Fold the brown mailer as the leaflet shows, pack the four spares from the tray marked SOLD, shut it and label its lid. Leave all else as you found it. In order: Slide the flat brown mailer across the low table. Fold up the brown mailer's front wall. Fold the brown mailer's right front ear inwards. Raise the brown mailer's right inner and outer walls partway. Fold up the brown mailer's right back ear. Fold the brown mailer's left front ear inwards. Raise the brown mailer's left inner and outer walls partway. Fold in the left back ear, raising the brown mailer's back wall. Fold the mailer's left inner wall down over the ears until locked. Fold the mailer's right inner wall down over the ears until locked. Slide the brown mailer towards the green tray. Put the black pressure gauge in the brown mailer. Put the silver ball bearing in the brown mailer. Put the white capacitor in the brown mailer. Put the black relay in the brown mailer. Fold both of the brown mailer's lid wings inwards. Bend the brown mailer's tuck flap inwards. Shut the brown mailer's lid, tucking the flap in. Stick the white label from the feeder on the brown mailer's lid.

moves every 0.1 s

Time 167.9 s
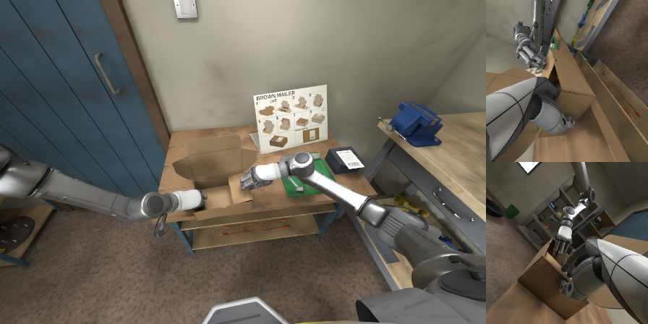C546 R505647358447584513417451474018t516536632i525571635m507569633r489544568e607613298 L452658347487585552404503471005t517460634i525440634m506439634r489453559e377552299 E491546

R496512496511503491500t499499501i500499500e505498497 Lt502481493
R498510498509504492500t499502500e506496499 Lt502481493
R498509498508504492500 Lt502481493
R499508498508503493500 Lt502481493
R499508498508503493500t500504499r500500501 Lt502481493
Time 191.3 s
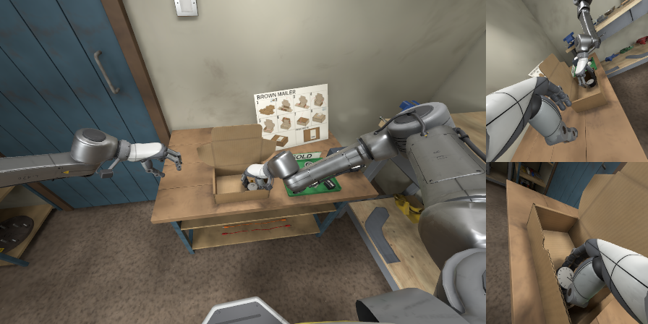C546 R511659366500600499420500560046t513519634i526581635m507580635r489547560e602558332 L434620356523597512415526455046t514480634i526418635m507418635r489457572e358546273 E491546

Rt500499500i500501500m500501500
Rt500497500i500503500m500503500
Rt499494500i500506500m500507500r500499503
Rt499494500i500508500m500508500r500497507
Rr500497507
Rr500498507
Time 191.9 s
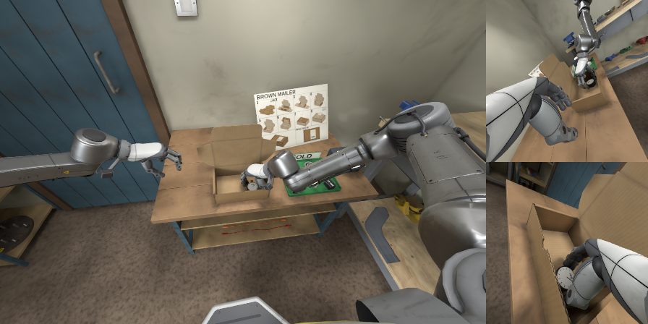C546 R511658366500600499420500560061t512512634i526589635m507589636r489544567e602558332 L434620356523597512415526455046t514480634i526418635m507418635r489457572e358546273 E491546

hold
Rr500500503
hold
Rr500500501
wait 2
R500485499
R501469499
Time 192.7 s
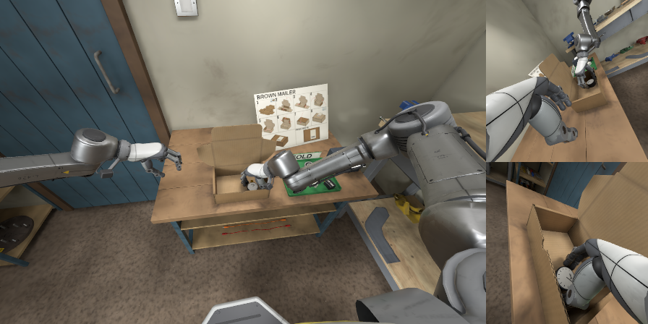C546 R511656366500600499420500560062t512512634i526590635m507589636r489544571e602556332 L434620356523597512415526455046t514480634i526418635m507418635r489457572e358546273 E491546

R502455499
R504450499500501500500t500499500i500502500m500502500
R512461501500510500500t500497500i500503500m500503500e507467495
R521478502499519500500m500503500
R527490503499525500500
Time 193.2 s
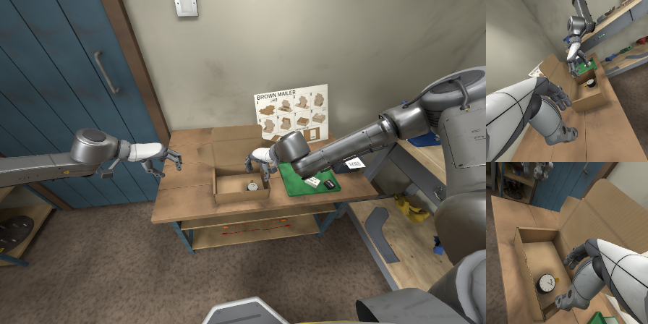C546 R516636367499600499430500572066t512510634i526592635m507592635r489544571e608540329 L434620356523597512415526455046t514480634i526418635m507418635r489457572e358546273 E491546

R530496503500527499500
R531498503500527499500
R530498503500527500500e509504493
R530499504500527499500e506500496
R530499505500527499500
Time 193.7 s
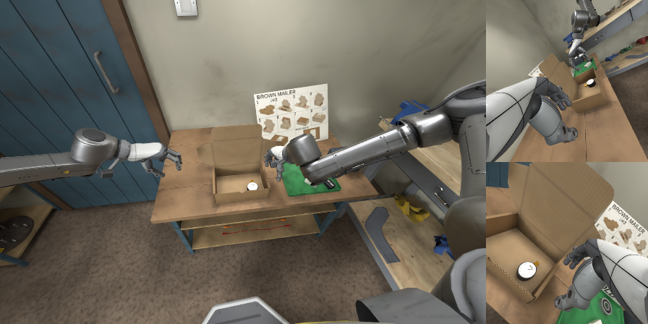C546 R532634370499600499474501597067t512509634i526592635m507592635r489544571e615541324 L434620356523597512415526455046t514480634i526418635m507418635r489457572e358546273 E491546

R529499506500528499500
R530501508500528499500
R536503515500527499500e502502499
R544505522500527499500e503500498
R546507527500527499500e500503500
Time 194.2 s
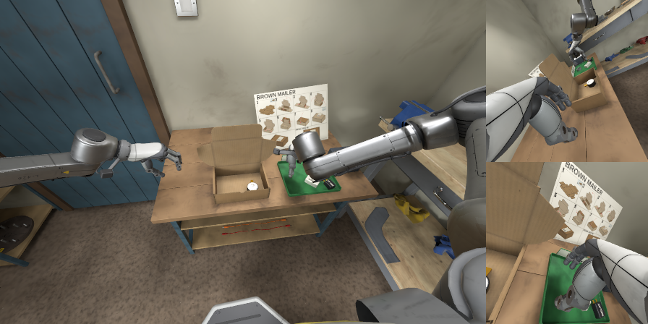C546 R552636377499600499527501596067t512509634i526592635m507592635r489544571e618542322 L434620356523597512415526455046t514480634i526418635m507418635r489457572e358546273 E491546

R545509529500527499500e497504503
R545509530500528499500e495506505
R544509531501528499500e493508507
R544509531501527499500e490509509
R541508529500525499500e487510511
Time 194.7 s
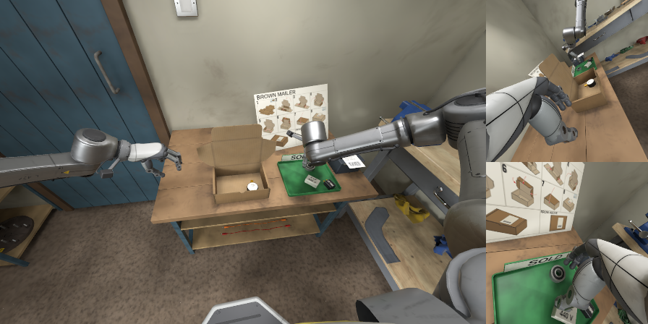C546 R576641394499600499571501570067t512509634i526592635m507592635r489544571e616545324 L434620356523597512415526455046t514480634i526418635m507418635r489457572e358546273 E491546

R526504518500516499500
hold
hold
hold
hold
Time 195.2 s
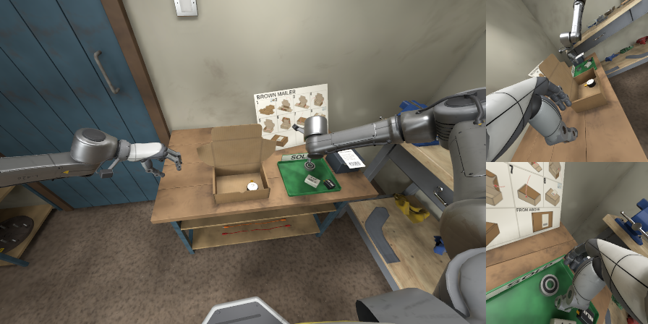C546 R582642399500600499580501560067t512509634i526592635m507593635r489544571e614546325 L434620356523597512415526455046t514480634i526418635m507418635r489457572e358546273 E491546

hold
R500500500
R500500500
hold
hold
R498516501501505500500
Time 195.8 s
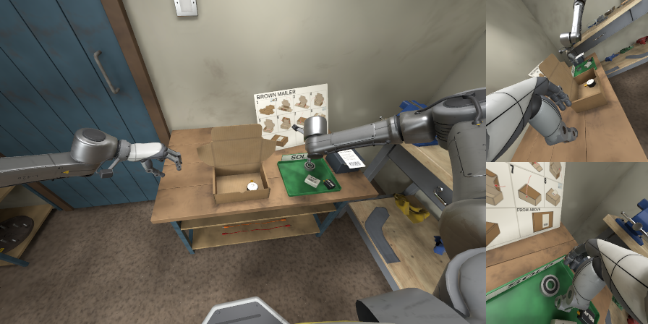C546 R582642399500600499580501560067t512509634i526592635m507593635r489544571e614547325 L434620356523597512415526455046t514480634i526418635m507418635r489457572e358546273 E491546

R496532503501508500500
R497534502500506500500
R499526500e488518506
R500517498e491512505
R500512498
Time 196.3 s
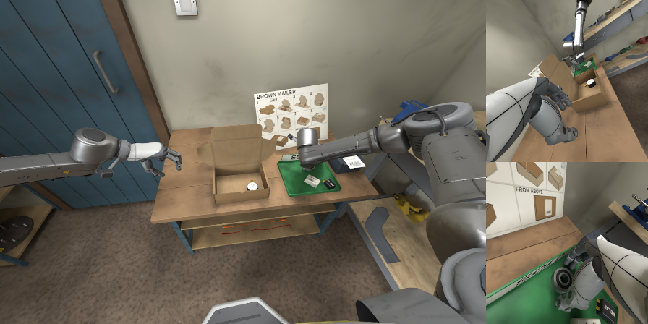C546 R581657400500600499585501553067t512509634i526592635m507593635r489544571e607557329 L434620356523597512415526455046t514480634i526418635m507418635r489457572e358546273 E491546

R501506499
hold
hold
Rt500501500i500498500m500498500
Rt501504500i500495500m500495500
hold
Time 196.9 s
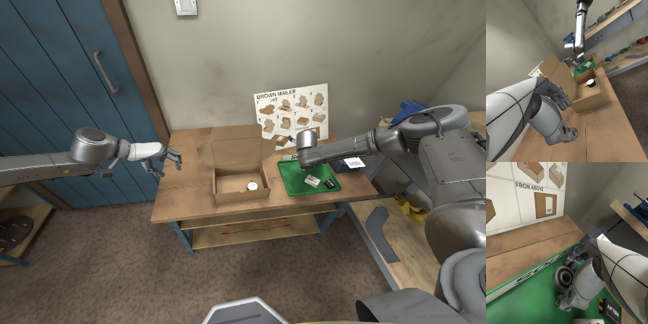C546 R582659400500600500585500553063t512511634i526589635m507591635r489544571e607558329 L434620356523597512415526455046t514480634i526418635m507418635r489457572e358546273 E491546

Rt501504500i500495500m500495500
Rt501504500i500495500m500495500
Rt501504500i499495500m500495500
Rt501504500i499495500m500495500
Rt501504500i500495500m500495500
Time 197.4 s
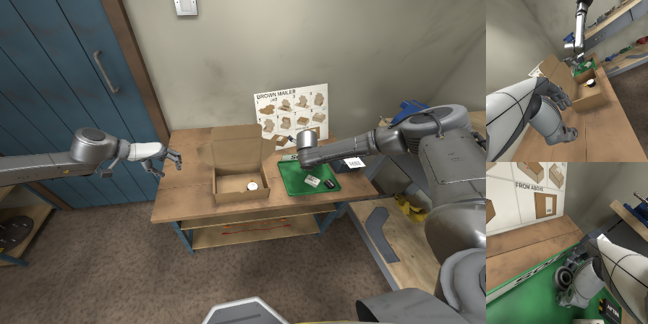C546 R582659400500600500585500553052t513517634i526584636m507585635r489544571e607558329 L434620356523597512415526455046t514480634i526418635m507418635r489457572e358546273 E491546

Rt501504500i500495500m500495500
Rt501504500i500495500m500495500
Rt500499500i500494500m500499500
hold
Rt500503499i500498499m500498499
Rt501511499i499495499m500495499r500500498
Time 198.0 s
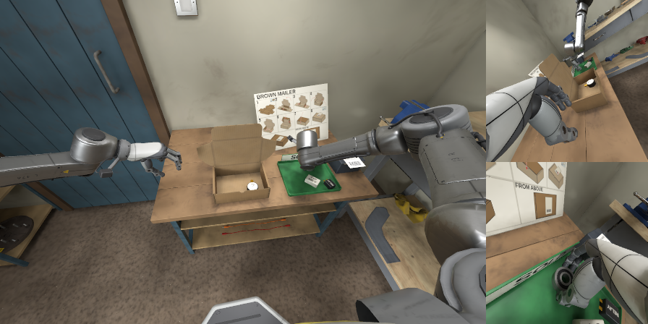C546 R582659400500600500585500553047t513518634i526582636m507582635r489544571e607558329 L434620356523597512415526455046t514480634i526418635m507418635r489457572e358546273 E491546

Rt501517497i499492498m500492498r500500497
Rt501517497i499490498m500491498r500500497
Rt501516497i499489498r500500497
Rt501516497m500490498r500500497
Rt501516497r500500497
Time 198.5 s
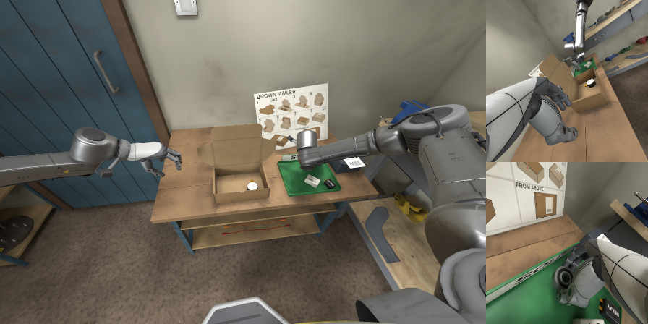C546 R581659400500600500585500553044t514521634i526581635m507581635r489544566e607558329 L434620356523597512415526455046t514480634i526418635m507418635r489457572e358546273 E491546

Rt501516497r500500497
Rt500516497r500501497
R499496499t500516497r500501497
R497476497t500516497
R494456494500498500500t500517497m499492498r500501498
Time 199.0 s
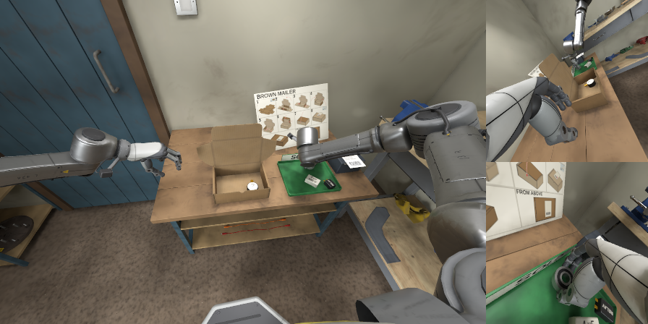C546 R580652399500600500585500553044t514520634i526581635m507581635r489545562e608555328 L434620356523597511415526455046t514480634i526418635m507418635r489457572e358546273 E491546

R489459489500488500500t500517497i499491499e512472494
R485475486500478500500t500517497r500501499
R482486483500474500500t500517497r500501499
R479491481500473500500t500517497
R477491480500472501500t500517497
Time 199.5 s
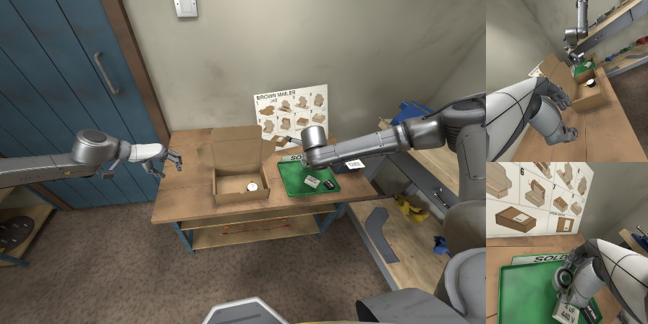C546 R570643391500600500554500584044t514520634i526581635m506581635r489546560e617547323 L434621356523597512415526455046t514480634i526418635m507418635r489457572e358546273 E491546

R477491479500472501500t500517497e511491490
R477490479500473501500t500517497
R477490479500473501500t500517497
R477491480500472501500t500517497
R477492480499472500500t500517497
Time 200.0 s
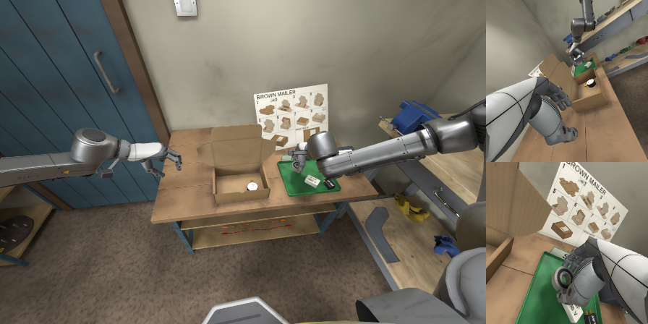C546 R558638380500600500505500600044t514520634i526581635m506581635r489546560e623542317 L434620356523597512415526455046t514480634i526418635m507418635r489457572e358546273 E491546

R477491480500473500500t500517497e505491495
R475491481500473501500t500517497
R474492482500472501500t500517497m501492498
R473494484500472501500t499517497
R466495486500472501500t499517497
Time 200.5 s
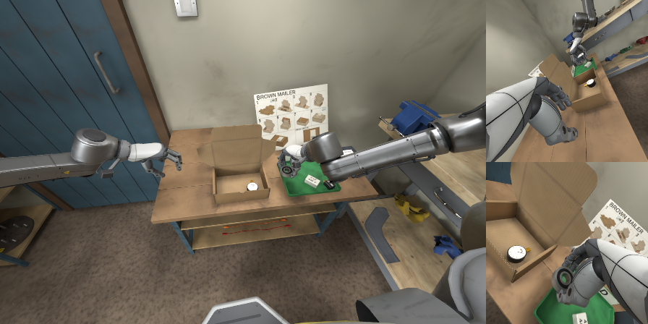C546 R543635370500600500454500589044t514520634i527581635m507581635r489546560e625539316 L434620356523597512415526455046t514480634i526418635m507418635r489457572e358546274 E491546

R458496487499472501500t499517497e480493518
R453498489499473500500t499517497e472493524
R450500491500473500500t499517497e466494527
R450500492500473501500t499517497e460492528
R450499493500472501500t499517497
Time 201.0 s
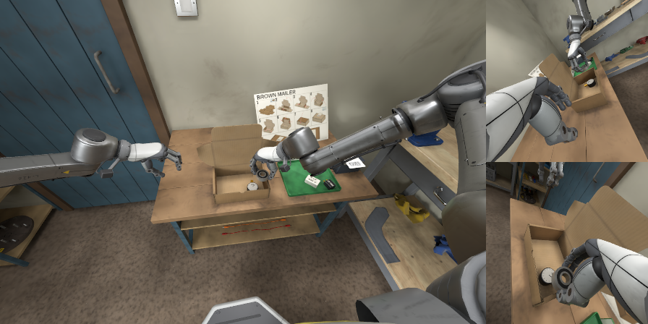C546 R517635365500600499416500554044t514520634i527581635m507581635r489546560e610535327 L434620356523597512415526455046t514480634i526418635m507418635r489457572e358546273 E491546

R450500493500472501500t499517497
R452502493500474501500t499517497
R458508494500477500500t499517497
R466516495500481500500t499517497
R480529496500489501500t499517497
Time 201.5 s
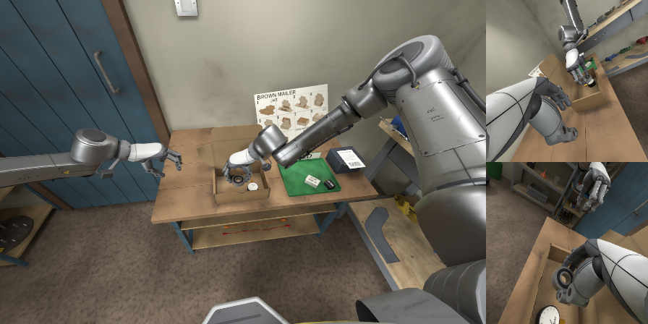C546 R494641362500600499401500513044t514520634i527581635m507581635r489546560e583531339 L434620356523597512415526455046t514480634i526418635m507418635r489457572e358546273 E491546

R494540498t499517497
R502537499t499517497
R503529499t499517497
R502520499t499517497
R501514499t499513498i498493499m500494498
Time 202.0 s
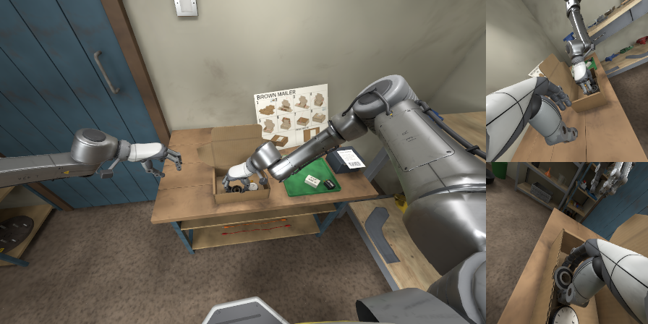C546 R494658361500600499401500512044t514520634i527581635m507581635r489546560e581548341 L434620356523597512415526455046t514480634i526418635m507418635r489457572e358546273 E491546

R501507499t500504500i499498500m500498500
Rt500499500i500501500m500501500
R500499499501500500500
Ri500501500m500501500
Rt500500499i500501500m500501500
Rt500498500i500503500m500503500
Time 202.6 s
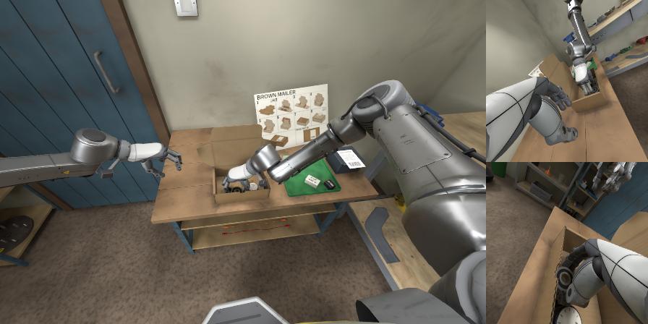C546 R494659362500600500401500512048t513518634i526582636m507582635r489546560e581551341 L434620356523597512415526455046t514480634i526418635m507418635r489457572e358546273 E491546

Rt499494500i500506500m500506500r500499503
Rt499493500i500508500m500508500r500498506
Ri499505500r500497507
Rr500498507
Rt500499500r500499505
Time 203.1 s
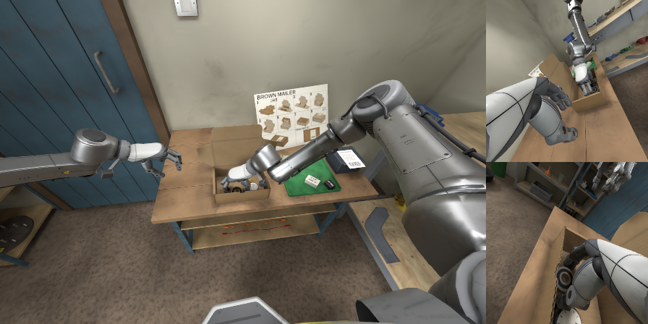C546 R494659362500600500401500512063t512511634i526590636m507591635r489543568e581551341 L434620356523597512415526455046t514480634i526418635m507418635r489457572e358546273 E491546

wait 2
Rr500500501
R501499499
R502498499
R502498498
hold
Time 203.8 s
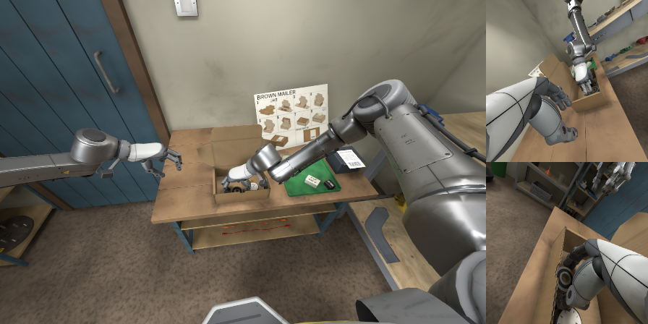C546 R494659361500600500401500512063t512511634i526590636m507591635r489543571e582550340 L434620356523597512415526455046t514480634i526418635m507418635r489457572e358546273 E491546

hold
hold
R501485500
R501468500
R503453500
R506448499499502500500t500502500i500499500m500498500
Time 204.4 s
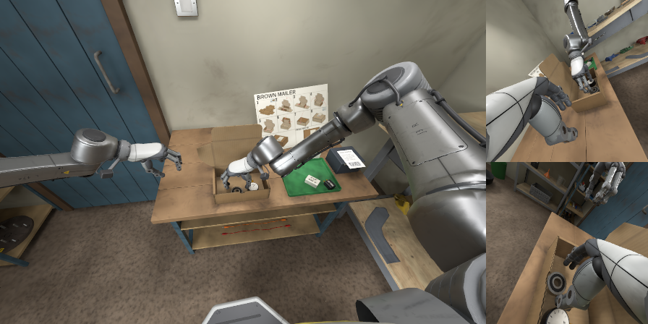C546 R494647361500600500401500512063t512511634i526590636m507591635r489543571e582539340 L434620356523597512415526455046t514480634i526418635m507418635r489457572e358546273 E491546

R517460501499511500500t501505500i500496500m500495500
R530479503499520500500i500495500
R539492504500525500500t501505500i500495500m500495500e545510483
R542497505500528500500t500502500i500499500m500499500e544516481
R542498505500528500500t500508499i500496499m499496499r500501498
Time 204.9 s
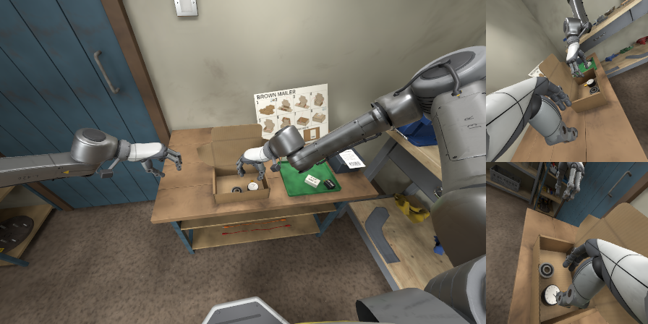C546 R510635364499600499412500548052t513517634i526585636m507585635r489543571e602534332 L434620356523597512415526455046t514480634i526418635m507418635r489457572e358546273 E491546

R542498504500528499500t500501500i500499500m500499500r500501500
R542498504500528499500t500504500i500497500m500497500
R542498505500528500500t500498500i500501500m500500501r500500501
R542499505500527500500t500498500
R541500504500527499500i500501500m500501500e516503486
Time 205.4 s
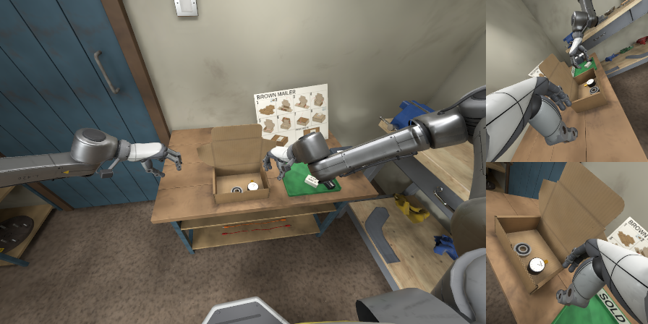C546 R533634367499600499449500586048t513519634i526583635m507583636r489544571e620540320 L434620356523597512415526455046t514480634i526418635m507418635r489457572e358546273 E491546

R540501505500528499500e512501489
R538503505500528499500e509501492
R537505505500528499500
R536506505500527499500
R536507505500527499500
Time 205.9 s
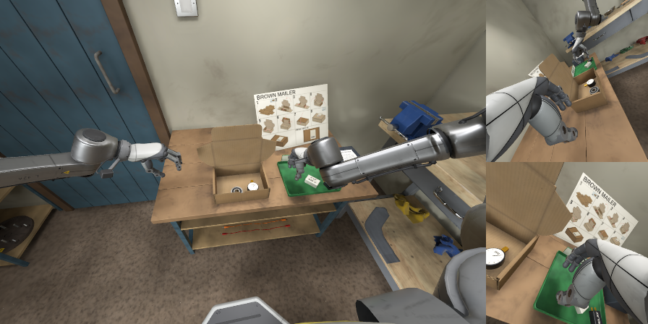C546 R552636370499600499495501600050t513518634i526584635m507584635r489544571e627542314 L434620356523597512415526455046t514480634i526418635m507418635r489457572e358546273 E491546

R535507505500528499500
R535508505500528499500e498504502
R535508506500528499500e498503503
R535508506500527499500e498503503
R533507505500526499500
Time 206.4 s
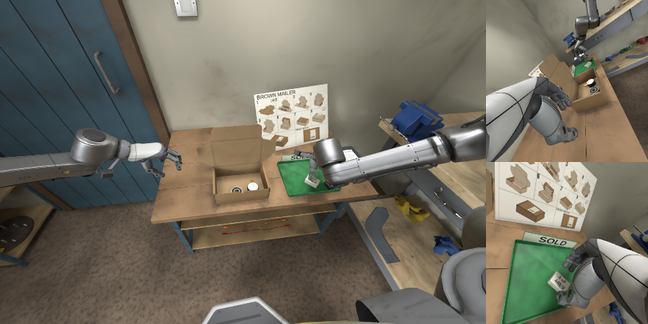C546 R574641374499600500551501586050t513518634i526584635m507584635r489544571e628543313 L434620356523597512415526455046t514480634i526418635m507418635r489457572e358546273 E491546

R520504503500516499500
hold
hold
hold
R499500499500500500500
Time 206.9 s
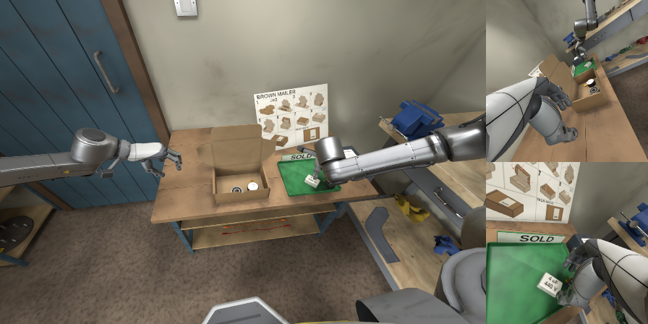C546 R579642375500600500562500578050t513518634i526584635m507584635r489544571e627544313 L434620356523597512415526455046t514480634i526418635m507418635r489457572e358546273 E491546

hold
R499509500
R498525501500498500500
R498532501
R499529500
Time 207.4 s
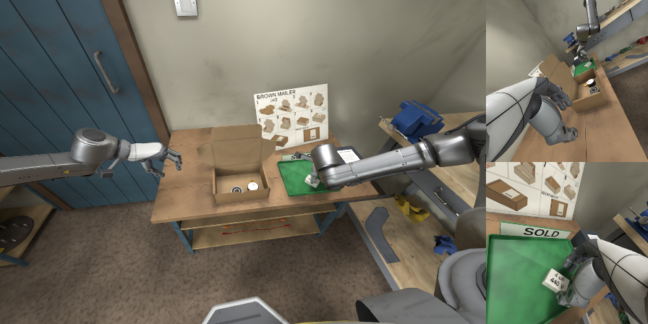C546 R579651376500600499561501579050t513518634i526584635m507584635r489544571e625550315 L434620356523597512415526455046t514480634i526418635m507418635r489457572e358546273 E491546

R499522499e493514506
R500515499e494509505
R500509499
hold
hold
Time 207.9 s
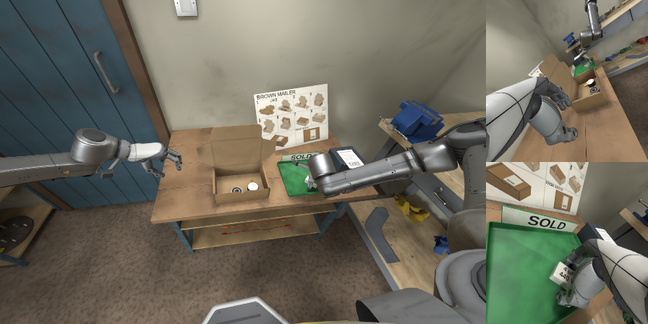C546 R578659375500600499561501579050t513518634i526584635m507584635r489544571e623555317 L434620356523597512415526455046t514480634i526418635m507418635r489457572e358546273 E491546

hold
Rt500503501i500497500m500496500
Rt501505501i500495500m500495500
Ri500495500m500495500
Rt501505500i500495500m500495500
Rt501505500i500495500m500495500
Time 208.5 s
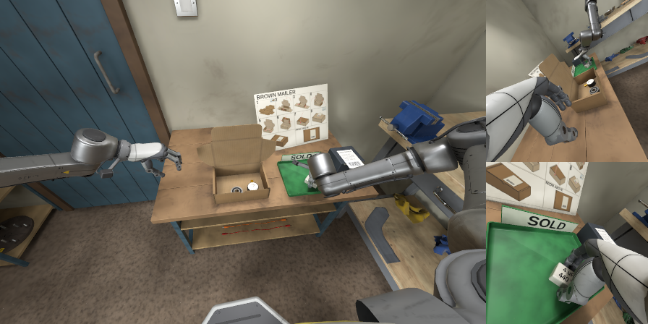C546 R578659375500600499561501579037t514524634i526577635m507577635r489544571e623555317 L434620356523597512415526455046t514480634i526418635m507418635r489457572e358546273 E491546

Rt501505500i500495500m500495500
Rt501505500i500495500m500495500
Rt500504499i500499500m500498499
Rt501510497i499496499m500496498r500500498
Rt501517495i499494498m500493497r500500497
Rt501518495i499492498m499492497r500500497
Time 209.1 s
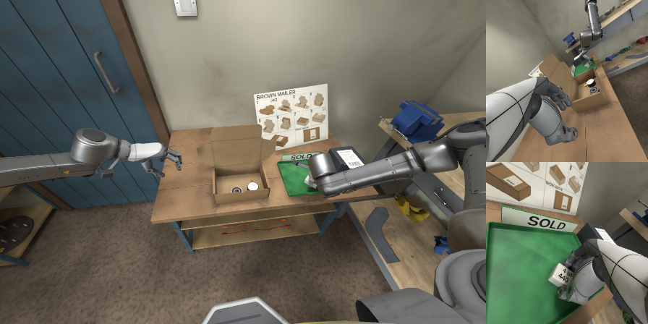C546 R578659375500600499561501579032t515527634i525575635m507575635r489544569e623555317 L434620356523597512415526455046t514480634i526418635m507418635r489457572e358546273 E491546

Rt501517496i499491498m499491497r500500497
Rt501516496r500500497
Rt501516496r500500497
Rt501517496r500500497
Rt501517496r500501497
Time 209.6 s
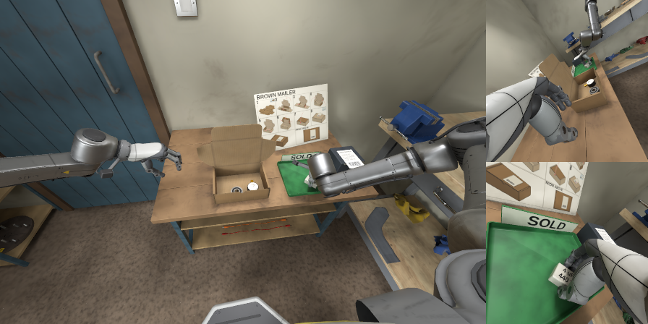C546 R578659375500600499561501579031t515527634i525575635m507574635r489544565e623555317 L434620356523597512415526455046t514480634i526418635m507418635r489457572e358546273 E491546

Rt501517496r500501497
R499499500t501517496r500501497
Rt501517496r500501498
Rt501517496
Rt501517496r500501499
Rt501517496
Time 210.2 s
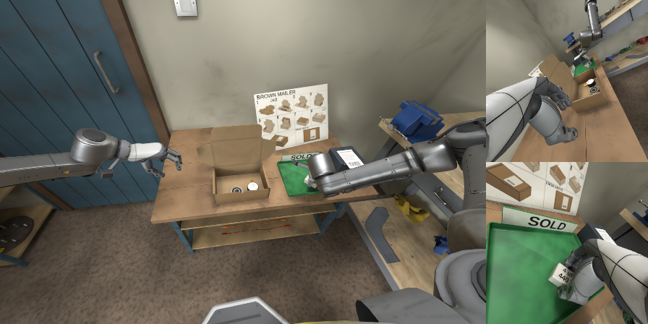C546 R578659376500600499561501579031t515527634i525574635m507574635r489546560e623555317 L434620356523597512415526455046t514480634i526418635m507418635r489457572e358546273 E491546

R500495499t500517496
R497475499t500517496
R491455499500499500500t500517496
R474456499500493500500t500517496e496477505 Le500501502
R457467499500487500500t500517496e487485513
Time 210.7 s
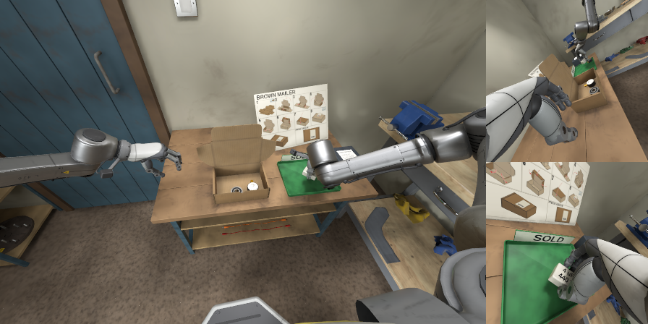C546 R570643376500600500555500583031t515527634i525574635m507574635r489546560e624547317 L433620356523597512415526455046t514480634i526418635m507418635r489457572e357546274 E491546

R448476500499485500500t500517496e481492518
R445481500499485500500t500517496e476495521
R445484499500486500500t500517496e474499521
R444486498500487500500t500517496e471500523
R444491496500490500500t500517496e466504524
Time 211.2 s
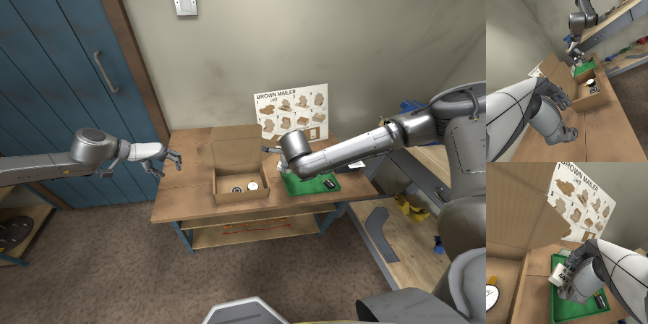C546 R543635375500600499534501594031t515527634i525574635m507574635r489546560e611544327 L434620356523597511415526454046t514480634i526418635m507418635r489457572e358546273 E491546

R443495496501493501500t500517496e461507524
R443500495500495501500t500517496e457509523
R443500496500495500500t500517496e453509522
R443500495500494500500t500517496e452511519
R443501494500494501500t499517496e454510515
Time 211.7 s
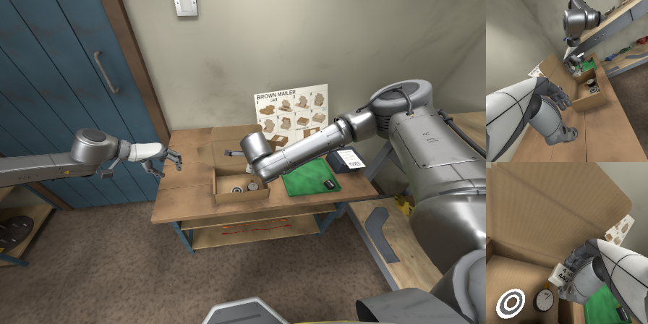C546 R508635373500600499521501598031t515527634i525574635m507574635r489546560e588549339 L434621356523597512415526455046t514480634i526418635m507418635r489457572e358546273 E491546

R444500495501494501500t499517496e451509513
R445502495501495501500t499517496e452509510
R450509496500495501500t499517496e456514506
R459518496500496501500t499517496e460518503
R478530497t499517496
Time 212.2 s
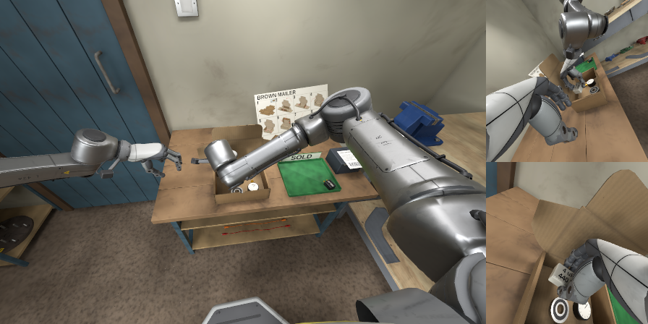C546 R482641370500600499513501599031t515527634i525574635m507574635r489546560e563555343 L434620356523597512415526455046t514480634i526418635m507418635r489457572e358546273 E491546

R494540499t499517496
R502537500t499517496
R504529499500499500500t499517496e497520496
R503520499t499517496e496511498
R501513499t499513497i500494498m500494498
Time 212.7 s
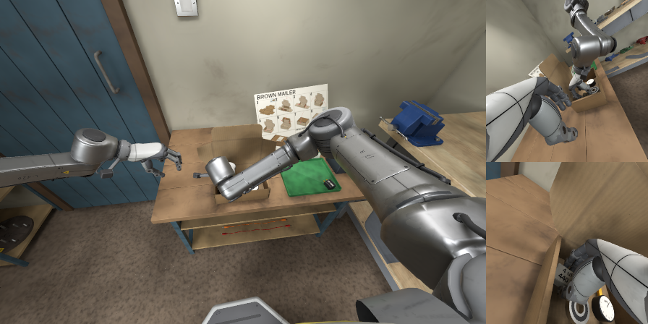C546 R481657370500600499512501599031t515527634i525574635m507574635r489546560e559566341 L434620356523597512415526455046t514480634i526418635m507418635r489457572e358546273 E491546

R501507499t500504499i500498499m500498499
R502502499t500499500i500501500m500501500
hold
Ri500501500m500501500
Rt500499500i500501500m500501500
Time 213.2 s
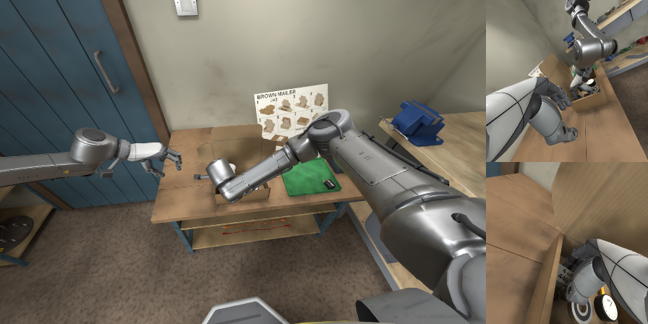C546 R481658370500600499512501599035t514525634i526576635m507576635r489546560e559568341 L434620356523597512415526455046t514480634i526418635m507418635r489457572e358546273 E491546

Rt500497500i500503500m500503500
Rt499494500i500505500m500505500r500499503
Rt499495500m500505500r500498506
Rt500497500r500498508
Rr500498507
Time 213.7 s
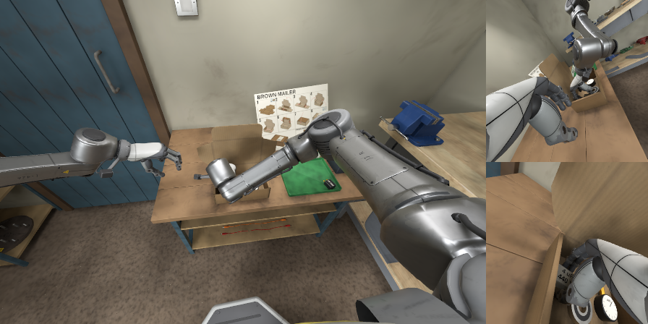C546 R481658370500600499512501599046t513520634i526581635m507582635r489544567e559568341 L434620356523597512415526455046t514480634i526418635m507418635r489457572e358546273 E491546

Rr500499505
hold
hold
Rr500500501
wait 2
R502500499
hold
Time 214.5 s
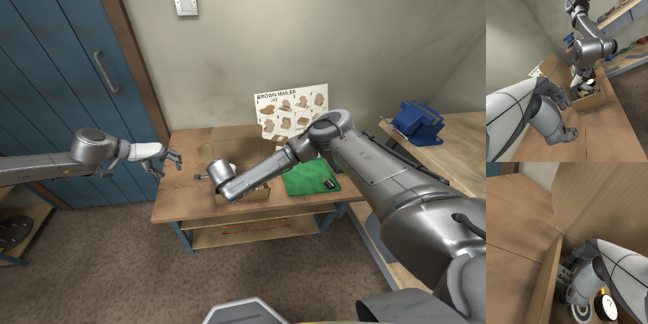C546 R482659370500600499512501599046t513519634i526581635m507582635r489543571e559568341 L434620356523597512415526455046t514480634i526418635m507418635r489457572e358546273 E491546

hold
hold
R501484500
R501468500
R502454499e507470505
R507449500500501500500t500502500i500499500m500498500e509464505
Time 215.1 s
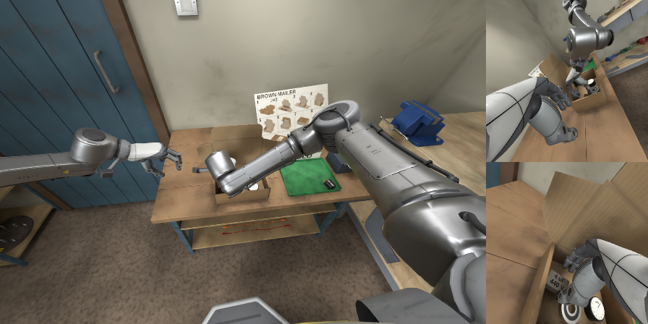C546 R482647370500600499512501599046t513519634i526581635m507582635r489543571e562560342 L434620356523597512415526455046t514480634i526418635m507418635r489457572e358546273 E491546

R526460501500507500500t500503500m500499500e520472502
R546477502500513500500t501508499i500497500m500496499r500500499e532484498
R556489504500516500500t500502500i500498500m500498500r500501500e538492495
R560496504500516500500t500505499i500497499m500497499r500500499e540497492
R561499503499516499500t500498500i500499500m500500501r500500501e540497490
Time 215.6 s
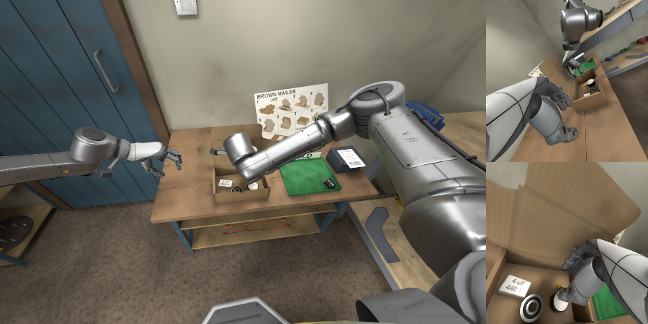C546 R505635372499600500533500594037t514525634i526578635m507578635r489544571e580551341 L434620356523597512415526455046t514480634i526418635m507418635r489457572e358546273 E491546

R560498503499517499500e537496489
R560499503500517499500i500501501e535495488
R560498503500516499500e535494486
R560499502500516499500e535496484
R560501500500516500500e533496484
